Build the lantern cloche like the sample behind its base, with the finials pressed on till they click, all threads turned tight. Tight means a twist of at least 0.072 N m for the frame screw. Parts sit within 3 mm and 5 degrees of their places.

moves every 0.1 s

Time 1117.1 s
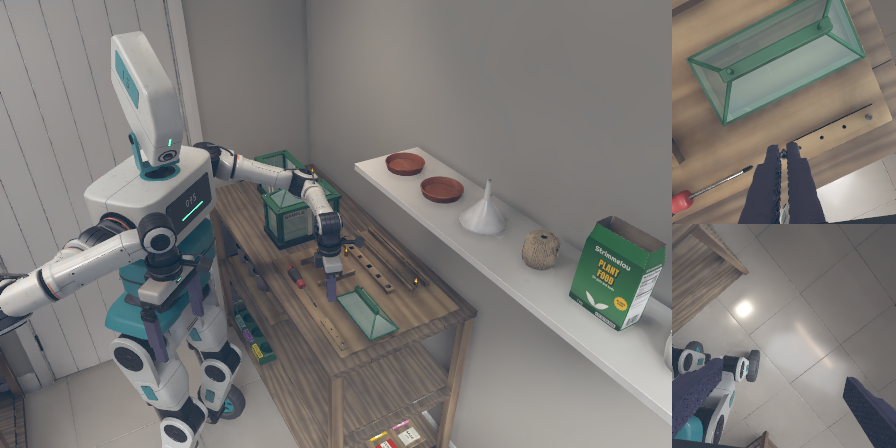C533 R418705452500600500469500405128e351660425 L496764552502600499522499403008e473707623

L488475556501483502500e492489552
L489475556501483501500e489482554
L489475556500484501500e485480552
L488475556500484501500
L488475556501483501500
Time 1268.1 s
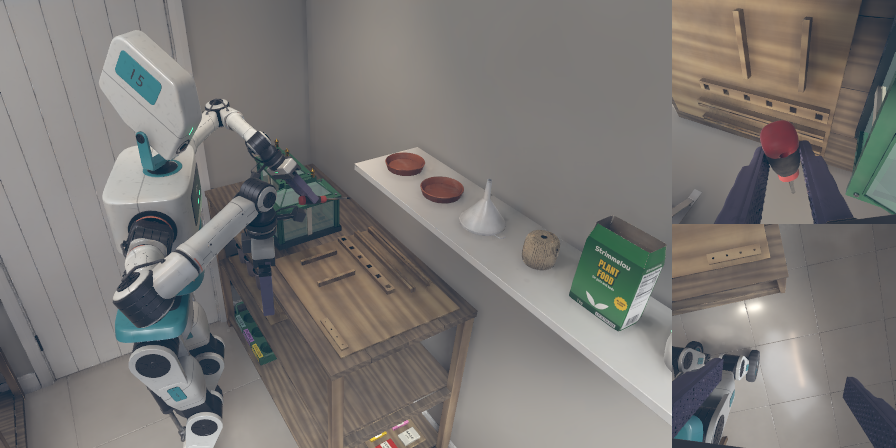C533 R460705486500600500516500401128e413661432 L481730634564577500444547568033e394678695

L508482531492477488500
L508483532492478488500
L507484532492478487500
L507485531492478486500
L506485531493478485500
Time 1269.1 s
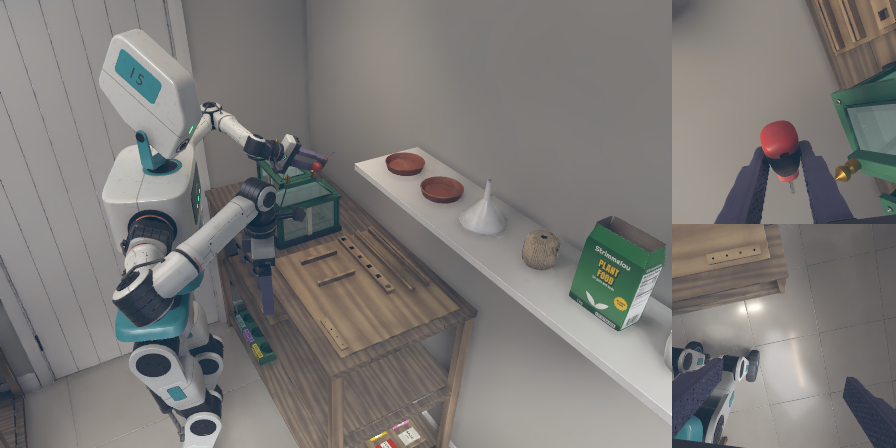C533 R460705486500600500516500401128e413660432 L487713668578544544451587497033e387682697

L503489531492478488500
L503488531491478488500
L502488530491478488500
L501489530491478489500
L501490529490478489500
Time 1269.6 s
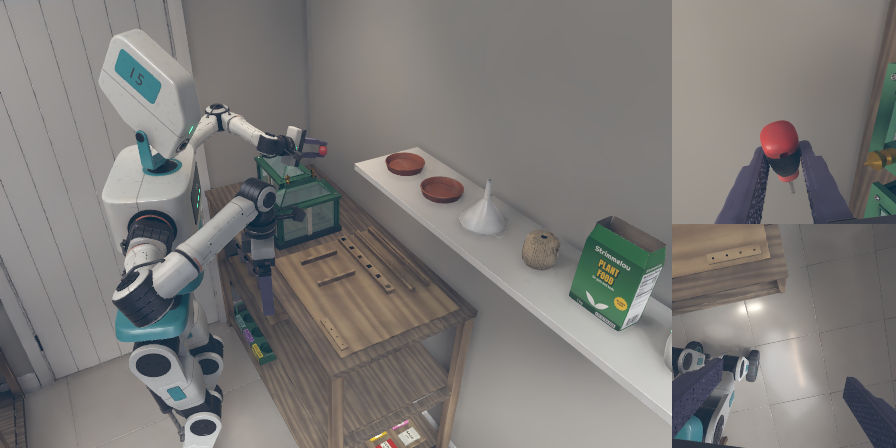C533 R460705486500600500516500401128e413660432 L488707686563538568480592467033e395683695

L501490529490478489500
L500490529490478489500
L499491527491480490500
L499495516495488494500
L500498505498496498500
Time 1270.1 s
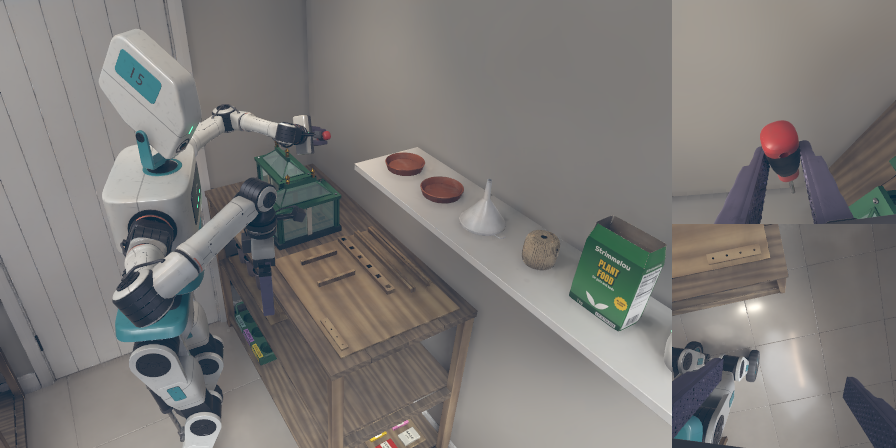C533 R460705486500600500516500401128e413660432 L488703699543541580511586450033e401683692

hold
hold
L499496513498491495500e503490498
L497493526495483491500e505484497
L496492529494481489500e506484496
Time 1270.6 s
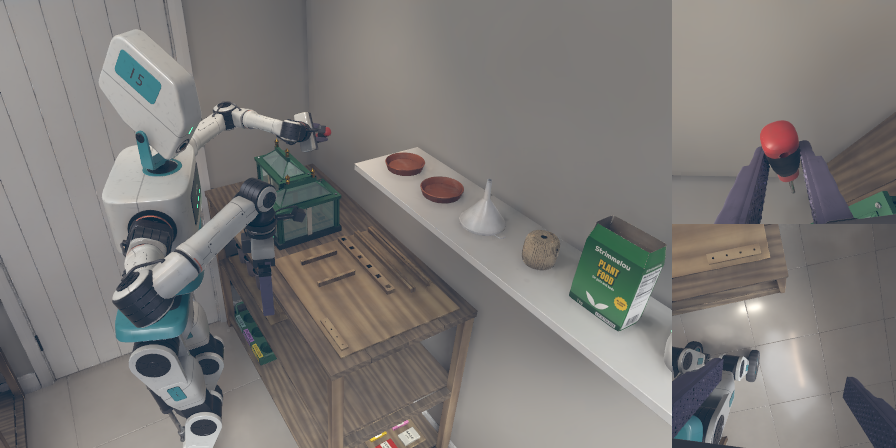C533 R460705486500600500516500401128e413660432 L488701705535542584524582449033e403679692

L494493528496482489500e505485496
L493494527498483489500e503487497
L492494527499484488500e503489497
L491495525500485489500e501490498
L490496524501486490500e501491498
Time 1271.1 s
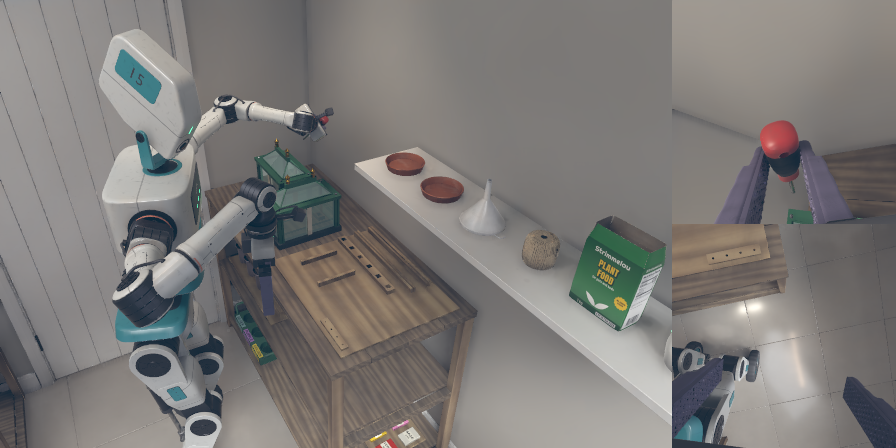C533 R460705486500600500516500401128e413660432 L483698720515541590557571458033e404672690

L489496522502487490500e501492498
L488497521502487490500e501493498
L488498520502487491500e501494498
L488499519503488491500e502495498
L487499517504489491500e502495498
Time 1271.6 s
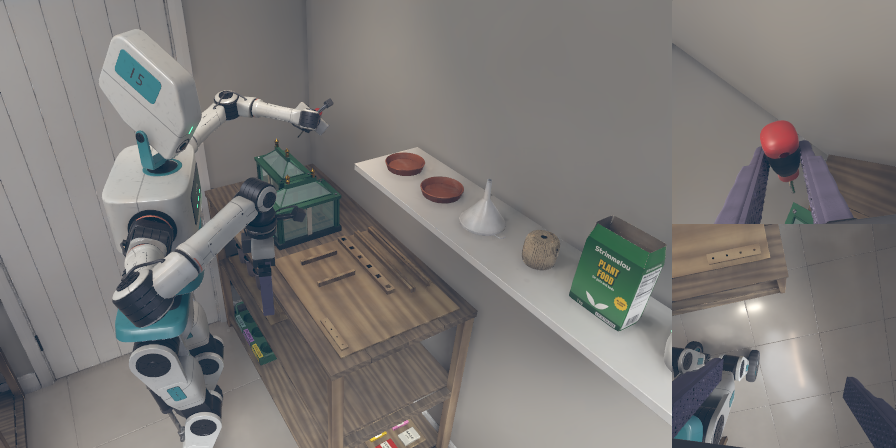C533 R460705486500600500516500401128e413660432 L477697732499535593577560478033e405668689

L487499517503489491500
L486500516503489492500
L486501515503489492500e502500499
L486501514503489492500e503497498
L486501513503489492500e502497498
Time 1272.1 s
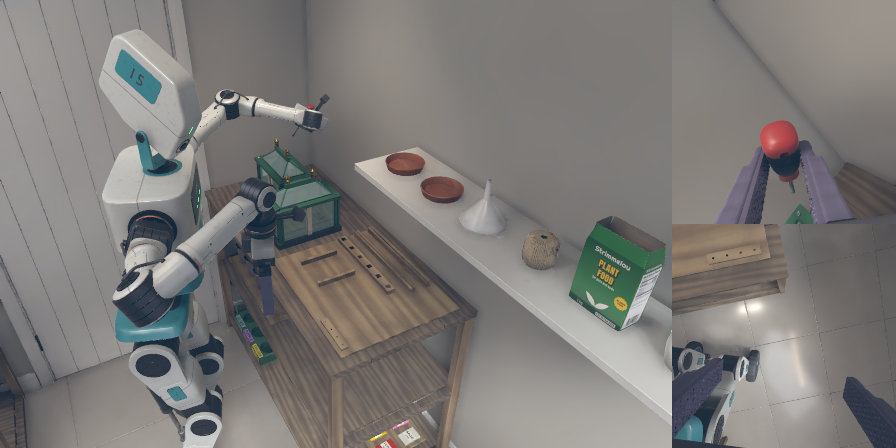C533 R460705486500600500516500401128e413660432 L469697740485531594588547499033e406668688

L485502513502489492500e502500499
L486502512501489491500e501503500
L486503512501489491500
L486503512501489492500
L486503511499489491500
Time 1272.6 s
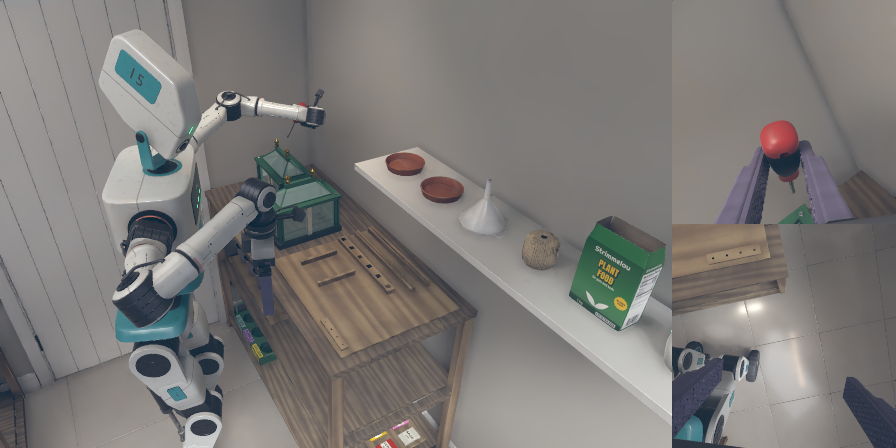C533 R460705486500600500516500401128e413660432 L461699747470532590593532520033e407669688

L486504510498489490500
L485504511498490491500
L486504511497490491500
L486505511496490490500
L487505511495490490500
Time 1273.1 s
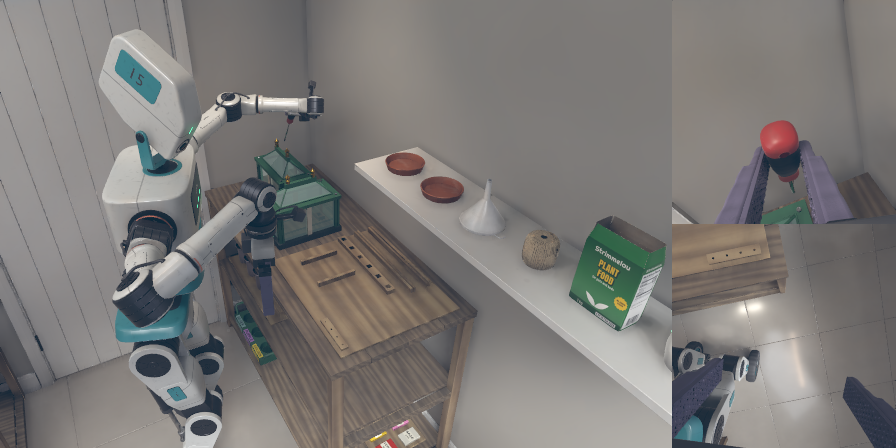C533 R460705486500600500516500401128e413660432 L453701753460544580591516537033e406670689

L487505511494490489500
L488505510494491489500
L487505510493491489500
L488505510492491489500
L489506509492492490500
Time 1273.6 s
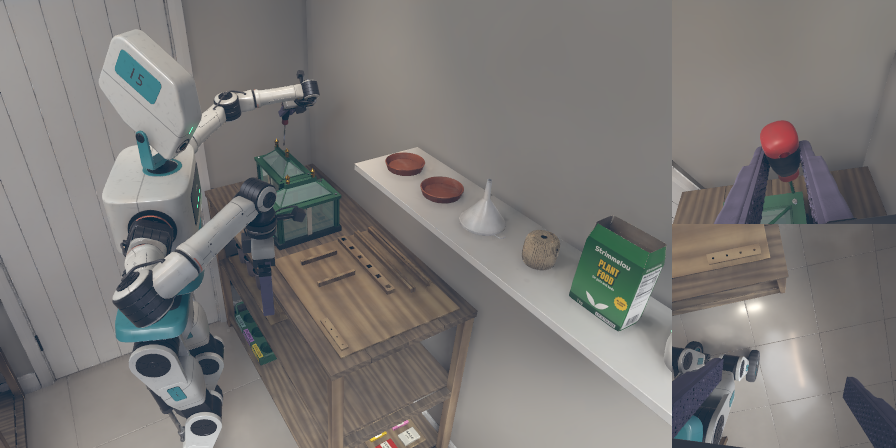C533 R460705486500600500516500401128e413660432 L446704759457563565585503552033e405670689

L491506508493494491500
L494507505496497494500
L498507502498499498500
L500505500
hold
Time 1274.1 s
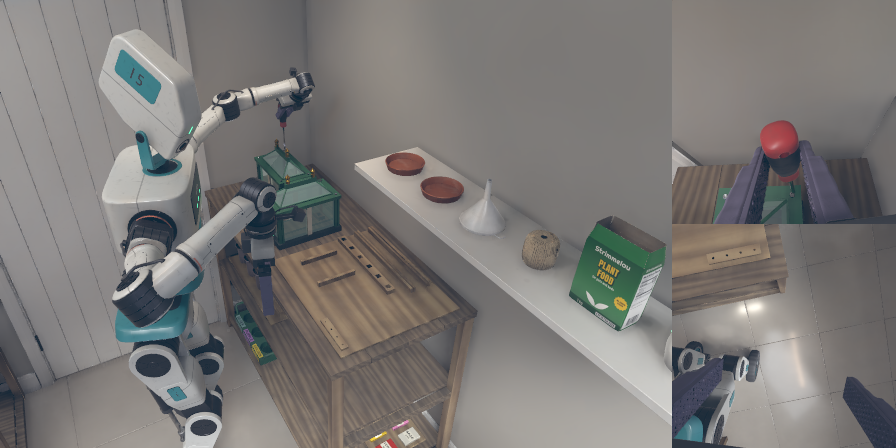C533 R460705486500600500516500401128e413660432 L444708761460571558582500557033e404670690

hold
hold
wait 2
L499501499
L498502499
L497503499
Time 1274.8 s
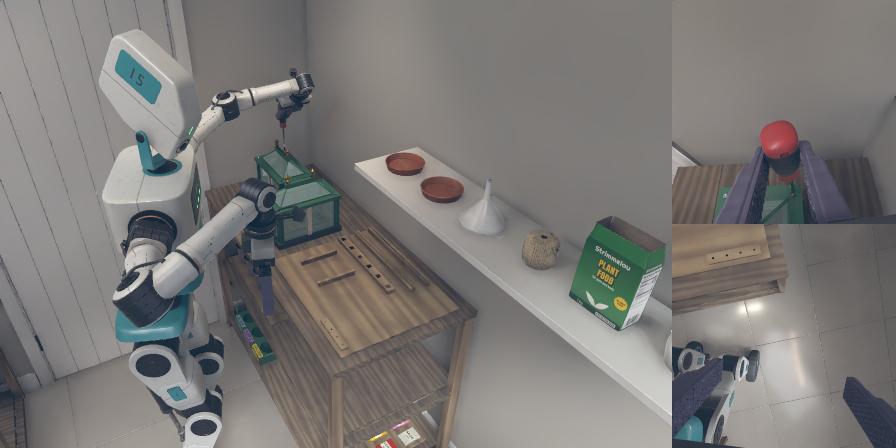C533 R460705486500600500516500401128e413660432 L443708761460571558582500557033e403671690

L498504499
L499505500
L500505500
L499505500
L500500501
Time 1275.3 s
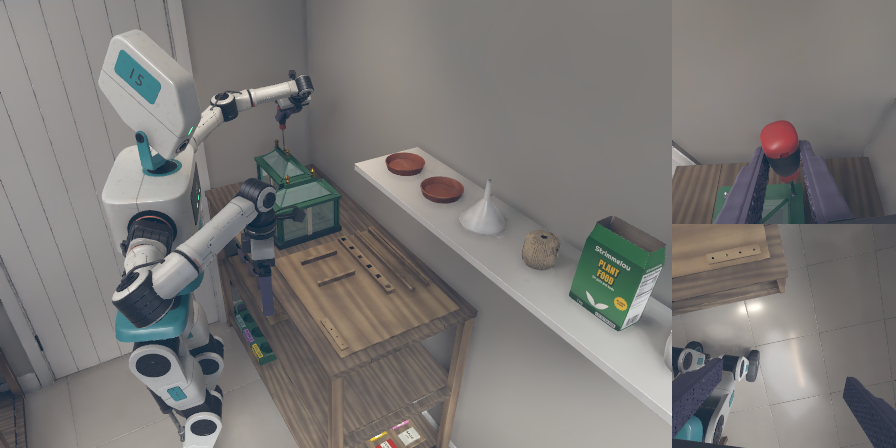C533 R460705486500600500516500401128e413660432 L443710760460571559582499557033e401671691

hold
hold
hold
hold
hold
L499504500
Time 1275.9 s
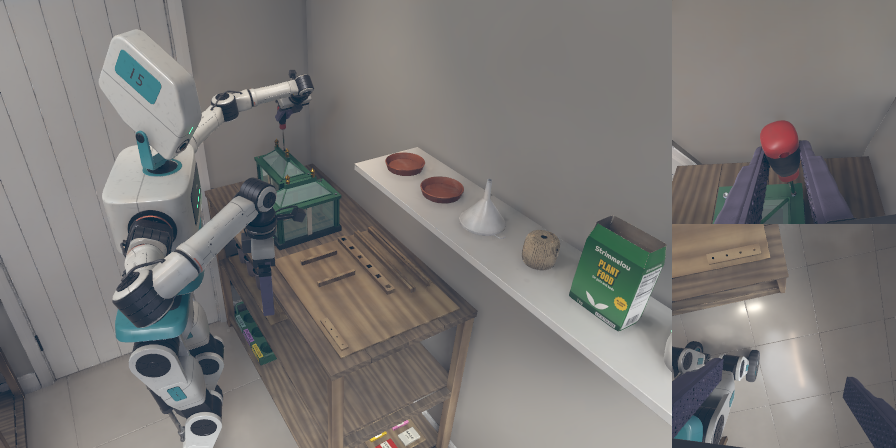C533 R460705486500600500516500401128e413660432 L443710761460571558582500557033e402671691

L499507500
L499507501500504501500
L500508502499510501500
L499508503499516500500
L499508503499520500500
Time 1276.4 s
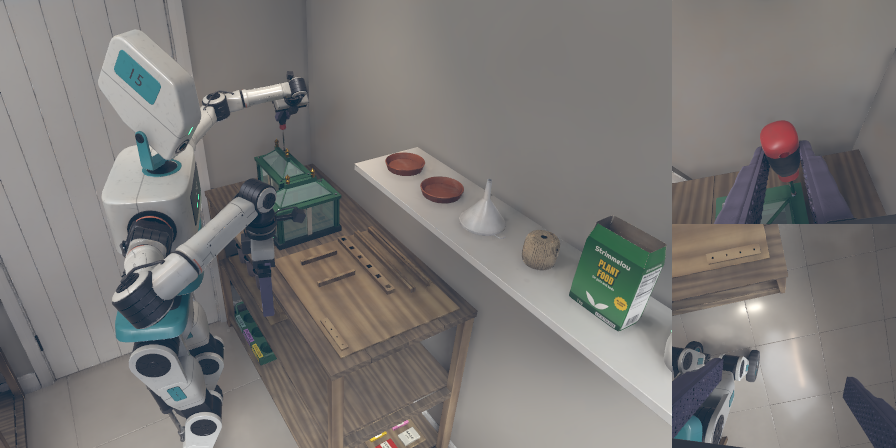C533 R460705486500600500516500401128e413660432 L443710760471570565591499541033e394673694

L500508503499525501500
L500508503499528501500
L500507503499526501500
L500506502498520501500
L500506501499511501500
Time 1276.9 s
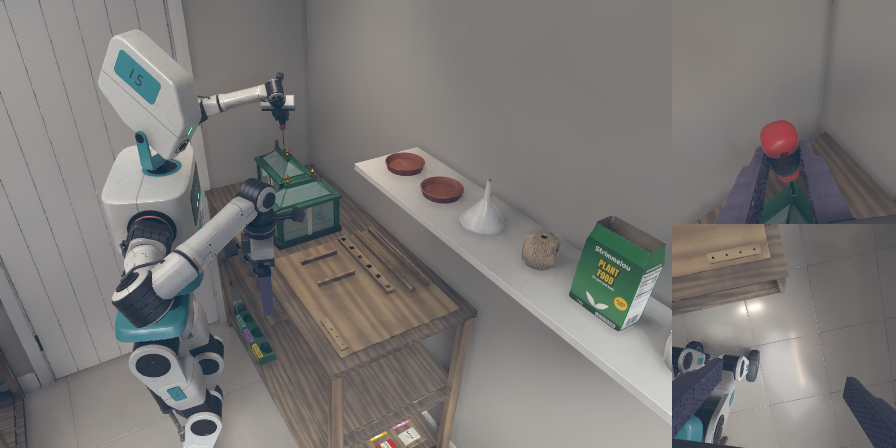C533 R460705486500600500516500401128e413660432 L443710761501570571600499500033e372679699

hold
hold
hold
L499506502499507501500
L500506502499514501500
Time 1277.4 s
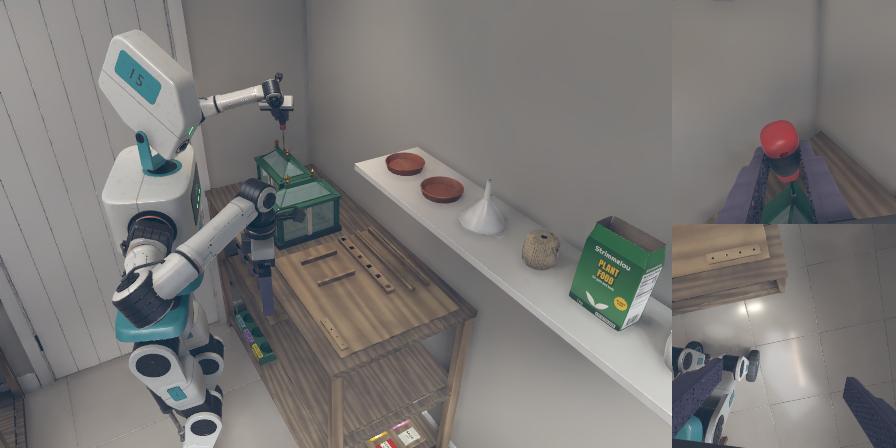C533 R460705486500600500516500401128e413660432 L444710761506570571600500492033e369680699

L500506502499517501500
L500506501499518501500
L500506501499521501500
L500506501499525501500
L500506501499529501500
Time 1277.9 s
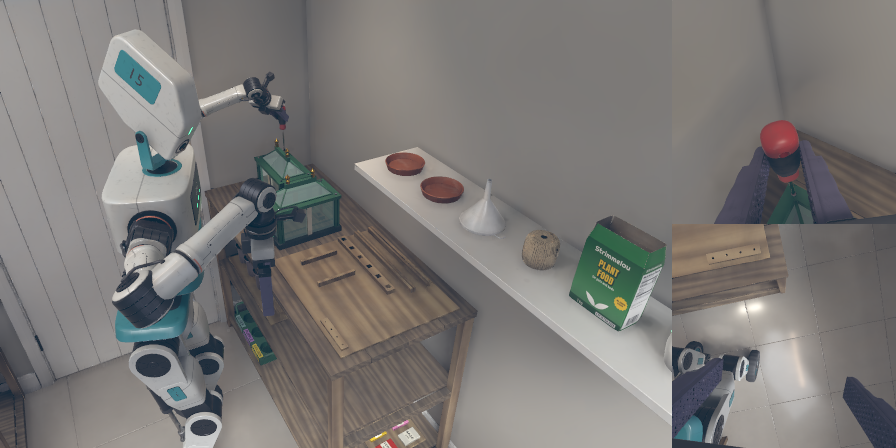C533 R460705486500600500516500401128e413660432 L444710761533570563589499454033e355686697

L500507500499530501500e475517493
L501507500500530502500e482515494
L501507500500530502500e489509496
L500507500499529502500e495503498
L500507500499526502500e501500500
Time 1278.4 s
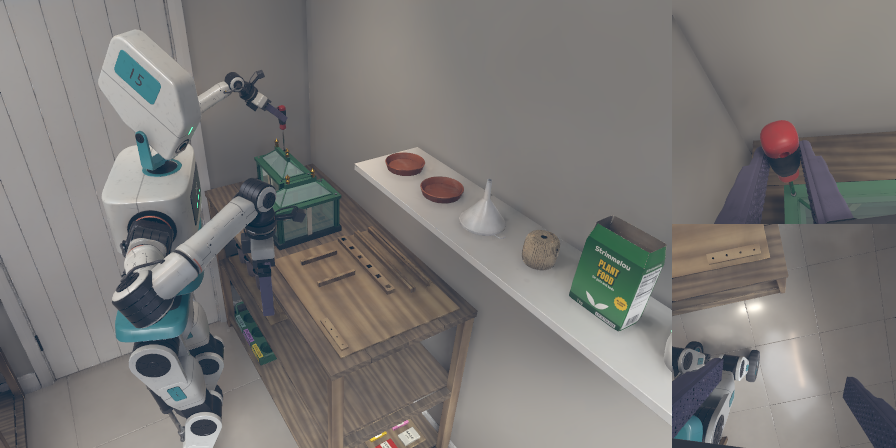C533 R460705486500600500516500401128e413660432 L444710760562570537552499415033e347692695

L500507500500521502500e505501501
L500507500500517502500e507499502
L500507500500510502500
hold
L499506501500498502500
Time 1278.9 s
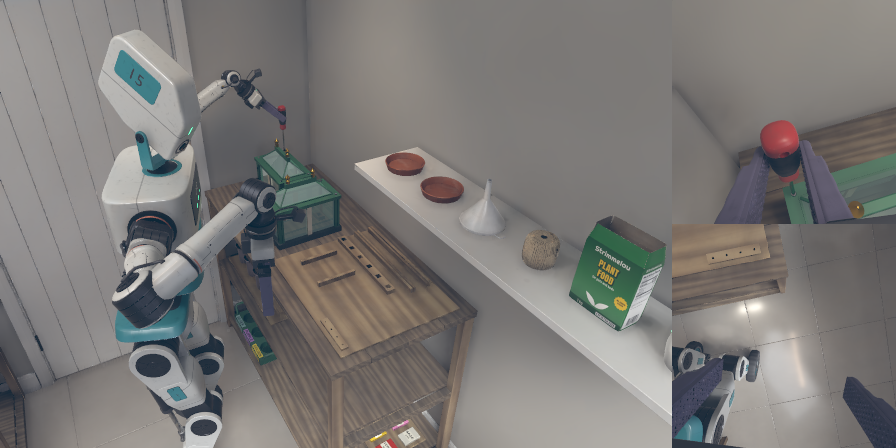C533 R460705486500600500516500401128e413660432 L445710760567570525535500406033e349692695

L499506501500496501500
L499506501499497501500
hold
hold
L499504501500499502500
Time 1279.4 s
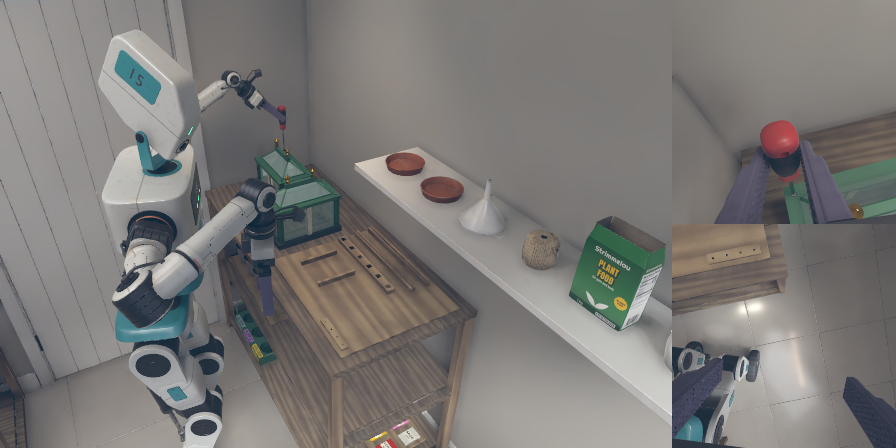C533 R460705486500600500516500401128e413660432 L444710760566569528539500408033e348692695

L499501501500498502500
L499499501499497501500
L499496501500497501500
L499494500
L500494500
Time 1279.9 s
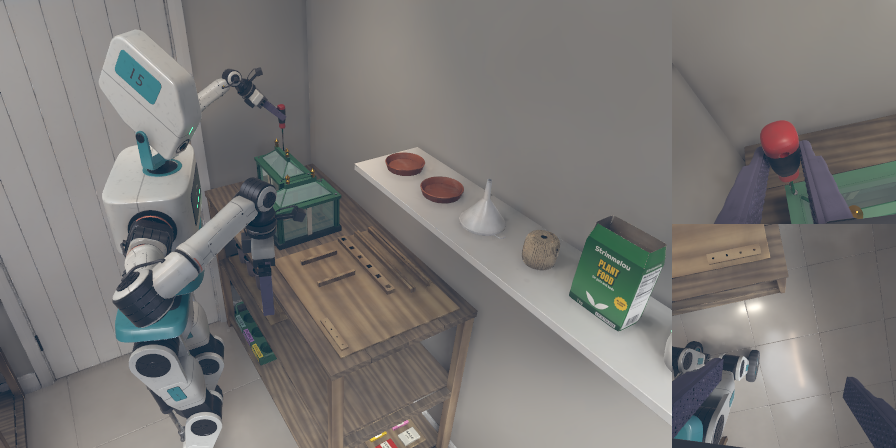C533 R460705486500600500516500401128e413660432 L444709761564570530542500409033e348691695

L501496500
hold
hold
L500495500500499500500
L500491500500497500500
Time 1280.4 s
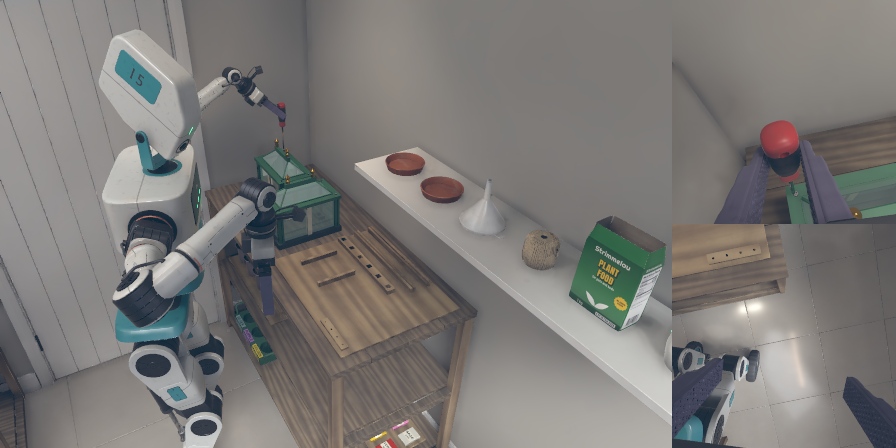C533 R460705486500600500516500401128e413660432 L444707761564571531543500410033e349691696

L501491501500488500500
L501493503500479500500
L501496503500474500500
L500499503500472500500
L500500503500471499500
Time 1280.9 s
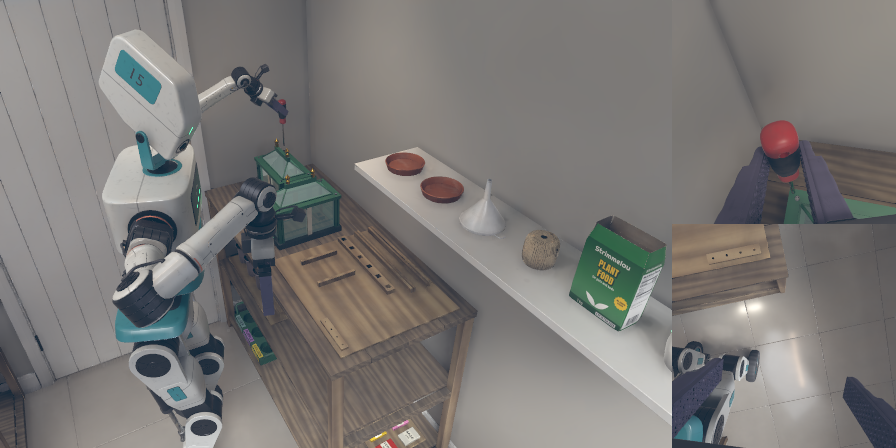C533 R460705486500600500516500401128e413660432 L444704762545571555577500436033e351688696

L500501502500471499500
L500501501500471500500
L499501501500471500500
L498501501500471500500
L498501500500471500500
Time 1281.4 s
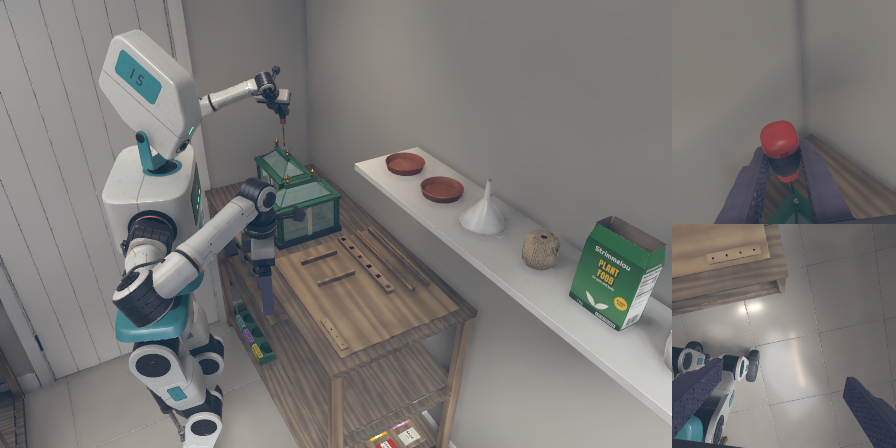C533 R460705486500600500516500401128e413660432 L444705763510570570599500486033e366681699

L499501499500471499500e540481498
L499501498500471499500
L498499498500471500500
L498501497500472500500
L500502497500473500500
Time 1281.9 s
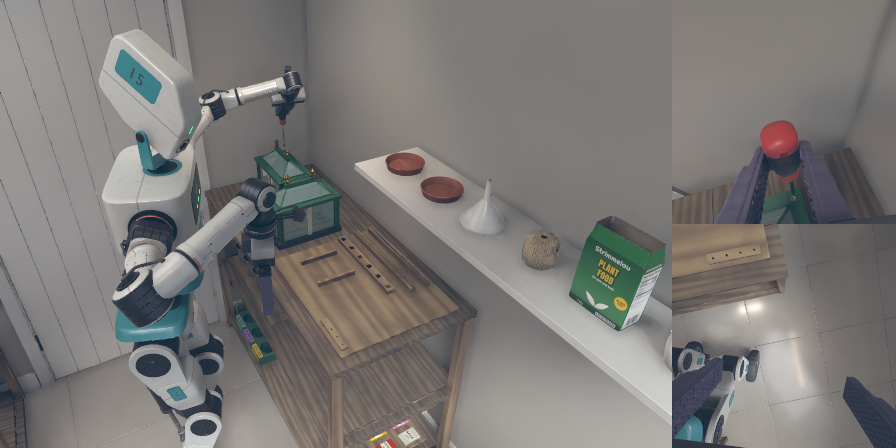C533 R460705486500600500516500401128e413660432 L443705762472571565592500540033e389673696

L499504496500476500500
L499505497500485500500
L499506499
L499504500
hold
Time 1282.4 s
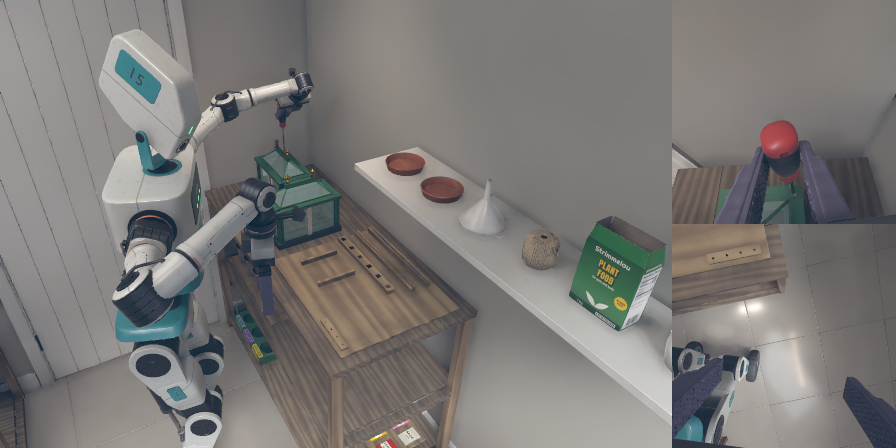C533 R460705486500600500516500401128e413660432 L443708761460571559583500556033e402672691

hold
hold
L500501500
L500502501
L500503500
L500504500
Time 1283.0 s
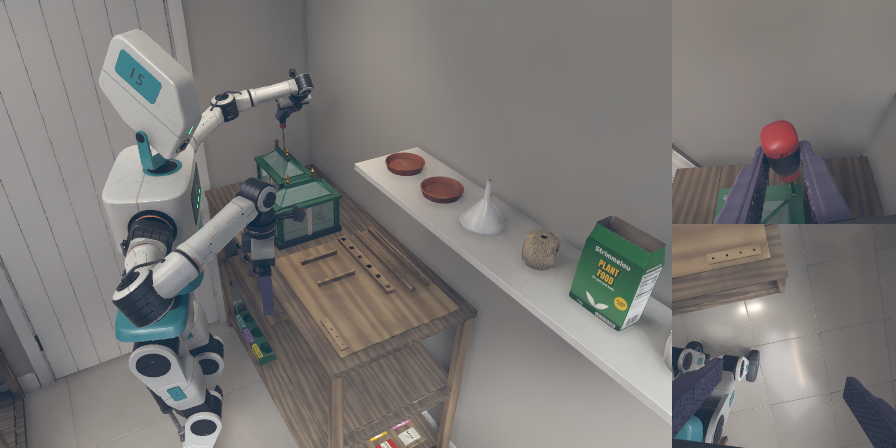C533 R460705486500600500516500401128e413660432 L443709761461571559583500556033e402672691

L500505500
L500505500
L500504500
hold
L500505501
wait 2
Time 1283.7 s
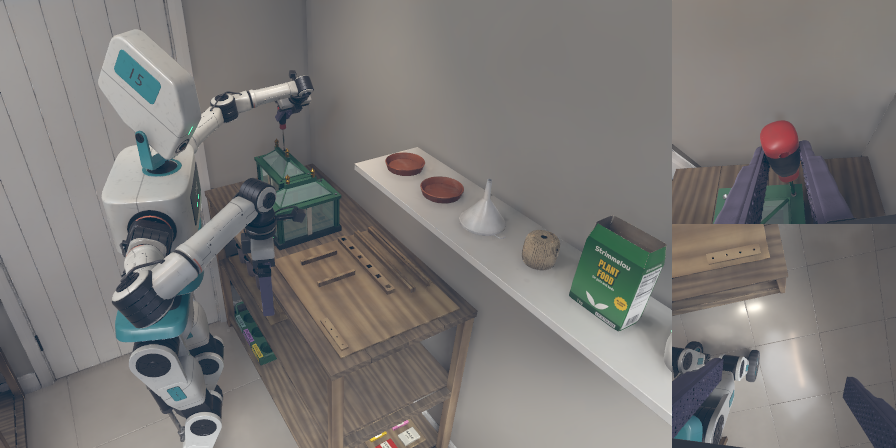C533 R460705486500600500516500401128e413660432 L443710761460570559583500556033e401673691

L500505501500504500500
L499506501500508500500
L499506502499513499500
L499506502499517500500
L500505502499522500500
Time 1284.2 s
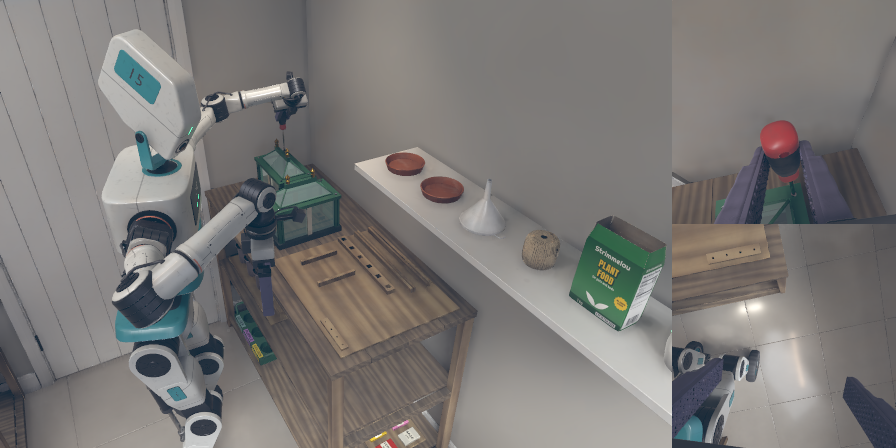C533 R460705486500600500516500401128e413660432 L443710761472570566592499539033e390674696

L500505502499526500500
L500505502499529500500
L501505502499531501500
L501505501499530501500
L501505501499528501500
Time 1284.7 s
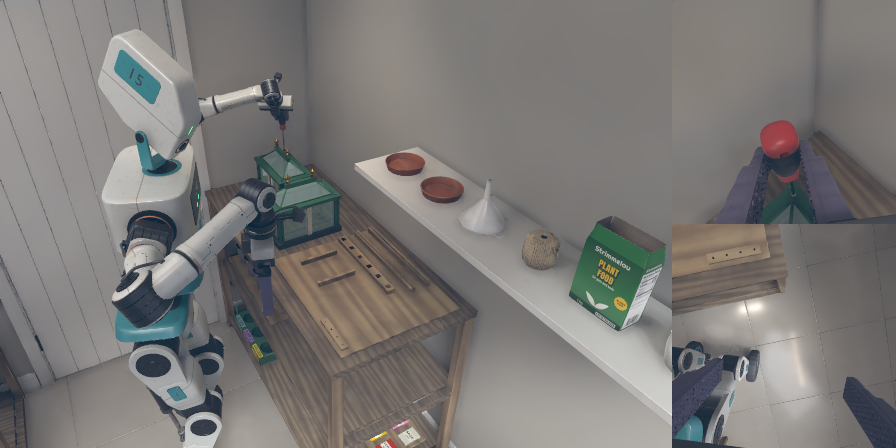C533 R460705486500600500516500401128e413660432 L443710761509570571599499488033e366681699

L501505501499523501500
L501505501500518501500
L501505500500511501500
L500505501499504501500
L500505501499498501500
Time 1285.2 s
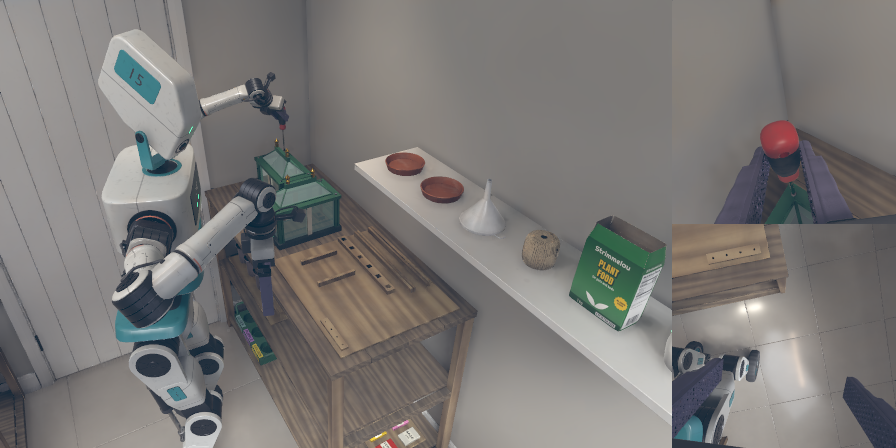C533 R460705486500600500516500401128e413660432 L444710761527570567593499463033e356685698

L500505501499496501500
L499505501499496500500
hold
hold
hold
L500503501
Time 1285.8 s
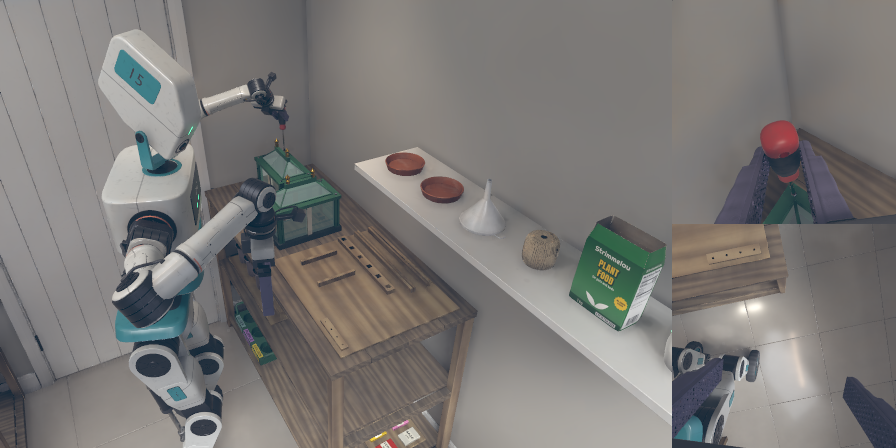C533 R460705486500600500516500401128e413660432 L444710761524570568595499467033e358685698

L499500501499499501500
L499498501499497501500
L499495500500497501500
L499493499
L500494500
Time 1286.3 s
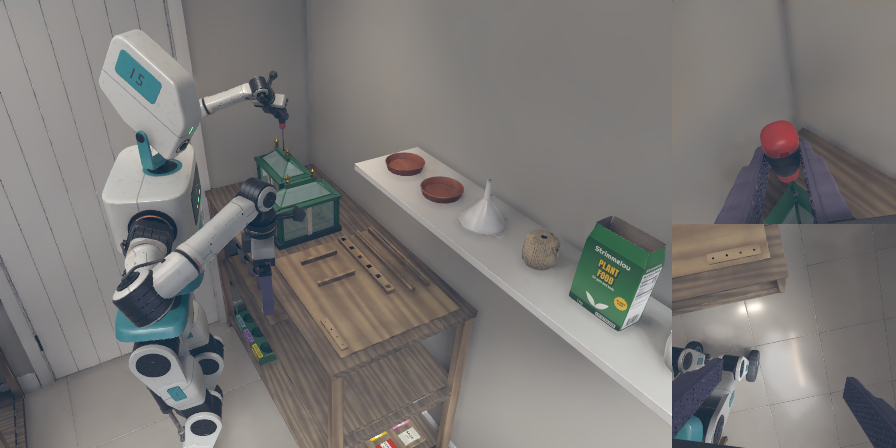C533 R460705486500600500516500401128e413660432 L443709761521570568596500470033e360684698

L500497501
hold
hold
L500496500
L496493500500498500500
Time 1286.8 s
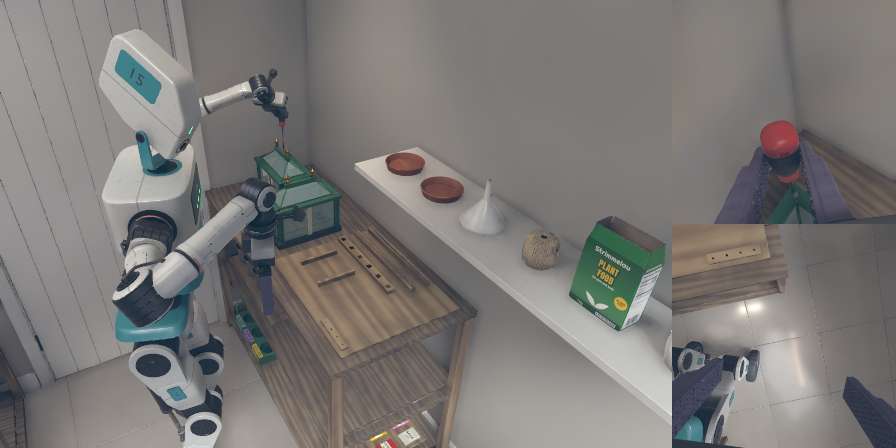C533 R460705486500600500516500401128e413660432 L443707761521570568596500471033e360683698

L481494501498491501500
L465498502497485502500
L452500497497482503500
L445500490497482503500
L444497483497484503500e482512496
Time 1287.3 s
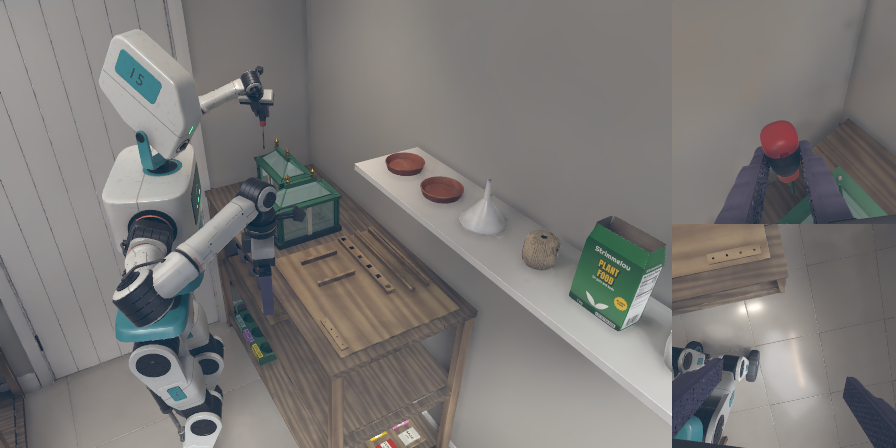C533 R460705486500600500516500401128e413660432 L421706758499574567600503498033e356685697

L447496479498487504500e482513495
L466496482499491503500e490508497
L485496488499494502500
L494498490500496502500
L496497490501497501500e498494501
